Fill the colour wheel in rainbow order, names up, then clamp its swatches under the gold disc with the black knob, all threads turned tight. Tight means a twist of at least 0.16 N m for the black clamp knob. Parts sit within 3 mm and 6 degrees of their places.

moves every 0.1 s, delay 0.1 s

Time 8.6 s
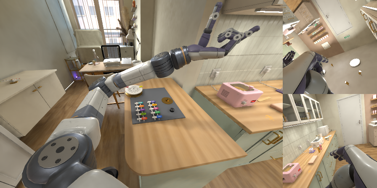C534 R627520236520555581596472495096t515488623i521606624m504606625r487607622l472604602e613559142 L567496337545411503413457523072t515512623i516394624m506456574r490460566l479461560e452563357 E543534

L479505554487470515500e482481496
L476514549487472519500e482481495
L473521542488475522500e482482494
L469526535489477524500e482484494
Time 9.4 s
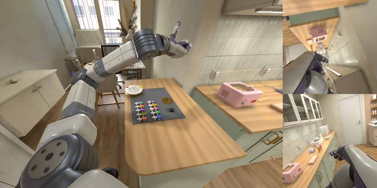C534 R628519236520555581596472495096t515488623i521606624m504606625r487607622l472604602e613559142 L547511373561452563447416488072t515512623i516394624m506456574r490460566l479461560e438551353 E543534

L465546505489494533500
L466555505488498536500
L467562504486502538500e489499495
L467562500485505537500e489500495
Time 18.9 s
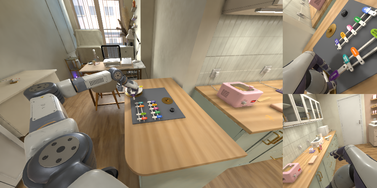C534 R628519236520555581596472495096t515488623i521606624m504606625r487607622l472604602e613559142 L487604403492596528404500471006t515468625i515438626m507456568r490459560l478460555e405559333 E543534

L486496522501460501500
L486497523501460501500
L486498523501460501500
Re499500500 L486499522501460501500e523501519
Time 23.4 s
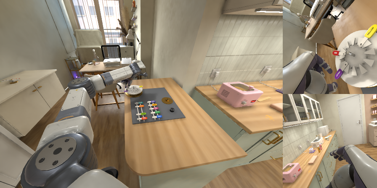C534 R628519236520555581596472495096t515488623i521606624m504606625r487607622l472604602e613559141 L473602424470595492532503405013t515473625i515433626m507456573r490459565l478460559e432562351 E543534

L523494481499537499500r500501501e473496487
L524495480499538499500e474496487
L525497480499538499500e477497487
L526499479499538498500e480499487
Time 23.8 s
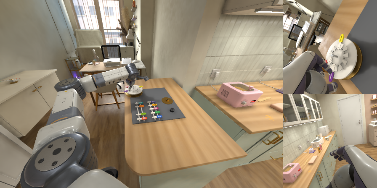C534 R627519236520555581596472495096t515488623i521606624m504606625r487607622l472604602e613559142 L482600417470595507482502402013t515473625i515433626m507456574r491460566l479461560e422560346 E543534

L526500479499538498500e483499488
L525500479499538499500
L525501480499537499500
L525502480499538499500
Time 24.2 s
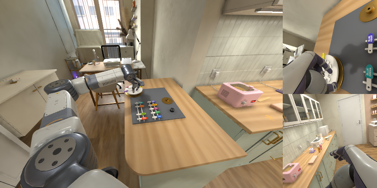C534 R628520236520555581596472495096t515488623i521606624m504606625r487607622l472604602e613559142 L493599409478596520434501425013t515473625i515433626m507456574r491460566l479461560e415560342 E543534

L525503481498538499500
L525504481498538499500
L525504481498537499500
L524505481499538500500
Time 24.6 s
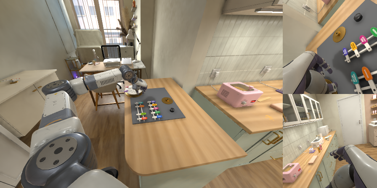C534 R628520236520555581596472495096t515488623i521606624m504606625r487607622l472604602e613559142 L504601401492596526405501468013t515473625i515433626m507456574r491460566l479461560e414560341 E543534

L525505481499539500500
L524506482499539500500
L524506483499538500500e522502515
L523507483499538500500e527501516
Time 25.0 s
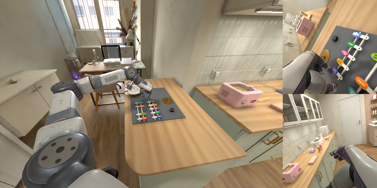C534 R628520236520555581596472495096t515488623i521606624m504606625r487607622l472604602e613559142 L514603394506596526402500521013t515473625i515433626m507456574r491460566l479461560e419562344 E543534

L523507484499538500500
L522508484499538500500
L521508485499538501500
L520510486500538501500
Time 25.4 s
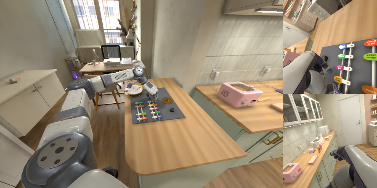C534 R628519236520555581596472495096t515488623i521606624m504606625r487607622l472604602e613559141 L523606387518597518426501568013t515473625i515433626m507456574r491460566l479461560e431563351 E543534

L518510488500537501500
L515510490500534501500e542503511
L511510494500529501500e534501506
L506509497500523500500
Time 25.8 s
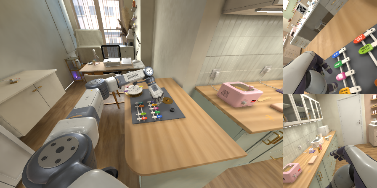C534 R627519236520555581596472495096t515488623i521606624m504606625r487607622l472604602e613558141 L530610382523597508468500595013t515473625i515433626m507456574r491460566l479461560e448565356 E543534

L502507498500515500500
hold
L500500500
L500499500500500501500
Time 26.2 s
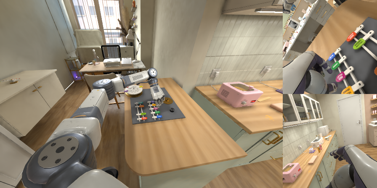C534 R627520236520555581596472495096t515488623i521606624m504606625r487607622l472604602e613559142 L531612381524597503485500599013t515473625i515433626m507456574r491460566l479461560e455566357 E543534

hold
hold
L500503500
L500506500
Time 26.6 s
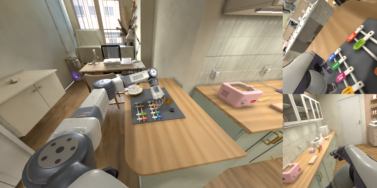C534 R627520236520555581596472495096t515488623i521606624m504606625r487607622l472604602e613559142 L531612381523597503485500599013t515473625i515433626m507456574r491460566l479461560e456566357 E543534

L500509501500500499500
L500510501
L500511500
L500511500
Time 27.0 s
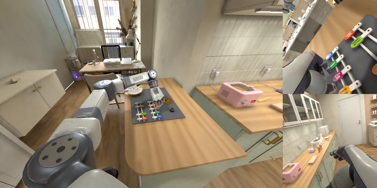C534 R628520236520555581596472495096t515488623i521606624m504606625r487607622l472604602e613559142 L532616381524597503485500599013t515473625i515433626m507456574r491460566l479461560e456568357 E543534

L500509500
L500507500t500494500i500507500
hold
L500502500t500494500i500507500
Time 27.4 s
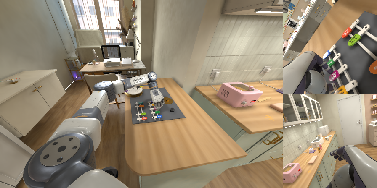C534 R628520236520555581596472495096t515488623i521606624m504606625r487607622l472604602e613559142 L532619381524597503485500599009t515470625i515436626m507456574r491460566l479461560e456569357 E543534

L500500500501500499500t500499499
Lt500494498i501508497m500500499r500500499l500500499
L500500500t501492497i502510496m500500497r500500497l500500497
Li501508497l501500497
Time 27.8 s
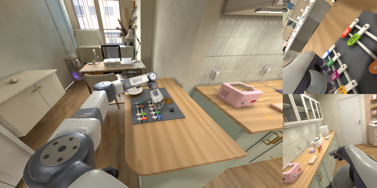C534 R628520236520555581596472495096t515488623i521606624m504606625r487607622l472604602e613559142 L532619381525597504485500599006t515469624i515440626m507456574r491460565l479461559e455569357 E543534

Lt501491498m500500497r500500497
Lm500500497r500500497l501500497
Li501508498m500500497
L499496501t501492498i501507498m500500497r499500497
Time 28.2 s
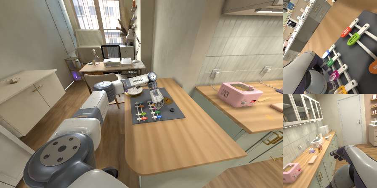C534 R628520236520555581596472495096t515488623i521606624m504606625r487607622l472604602e613559142 L532619381525597504485500599006t515468624i516440625m507456570r491460561l480461556e455569357 E543534

L498488502t501493498m500500497r499499498l500499499
L495484504500496500500i501507498
L492485505500490500500t501494499r500498499
L488488509500482500500i501506499l500499500e477493497
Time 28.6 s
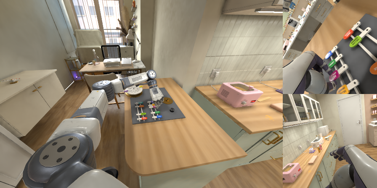C534 R627520236520555581596472495096t515488623i521606624m504606625r487607622l472604602e613559142 L530615382525597505482500598006t515468624i515440626m507456567r490460559l479460554e454568357 E543534

L483487514500475499500r500499500e469492495
L477487519500470499500m500500501e460492490
L472487521500466499500r500500501
L470487523501464499500
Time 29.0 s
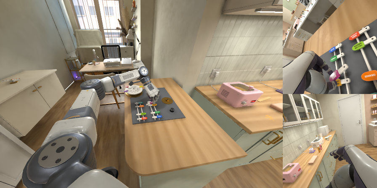C534 R628520236520555581596472495096t515488623i521606624m504606625r487607622l472604602e613559142 L523610388522597514448500585006t515468625i516439626m507456567r490458559l479459554e443565355 E543534

L470488525501463499500
L470489525501463499500
L469491526501462500500l500501501
L469492526501463500500
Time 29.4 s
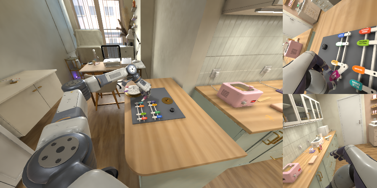C534 R628520236520555581596472495096t515488623i521606624m504606625r487607622l472604602e613559142 L510605399513596524412500548006t515468625i516439626m507456567r490458560l479459554e427563349 E543534

L469492527501463500500
L470493526502463500500
L470494526502463500500
L470495527502463500500
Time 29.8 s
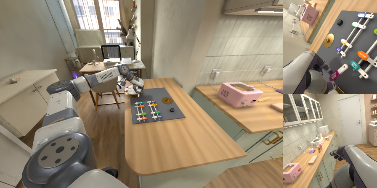C534 R628520236520555581596472495096t515488623i521606624m504606625r487607622l472604602e613559142 L497602410498596529400499498006t515468625i516439626m507456567r490458560l478460555e417561343 E543534

L470495527501463500500
L472497526501463500500
L472498526501462501500
L472500526501463501500
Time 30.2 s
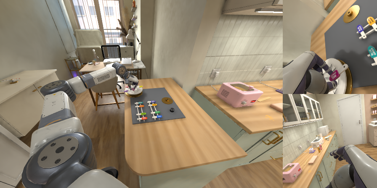C534 R628520236520555581596472495096t515488623i521606624m504606625r487607622l472604602e613559142 L485600421484595526414500449006t515468625i516439626m507456567r490458560l478460555e413560340 E543534

L473501526501462501500
L474503525501462502500e513499511
L476506523501462502500e518499514
L478508521500465502500e520500514
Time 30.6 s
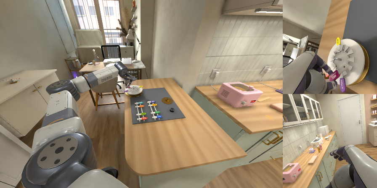C534 R628520236520555581596472495096t515488623i521606624m504606625r487607622l472604602e613559142 L473601431472595515452500412006t515468625i516439626m507456567r490458560l478460555e417561343 E543534

L482512517500467502500e523501515
L487513513500472502500
L493514507500477502500
L497511503500485501500
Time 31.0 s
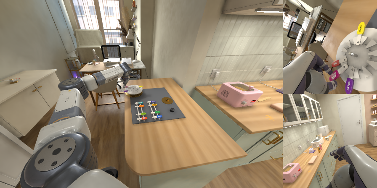C534 R628519236520555581596472495096t515488623i521606624m504606625r487607622l472604602e613559141 L466605437467594502493499400006t515468625i516439626m507456567r490458560l478460555e425561348 E543534

L499506501
hold
hold
hold
